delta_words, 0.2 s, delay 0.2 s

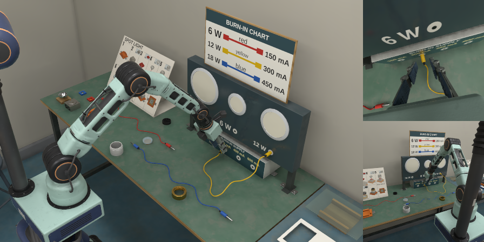R 152 1158 1428, 35 89 31, 67 0 -74, 41. Base. Camera 1229, 0 58 81, 100 1 0

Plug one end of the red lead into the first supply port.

R left 43 up 36 near 32 cw 11 close 1 B500500500
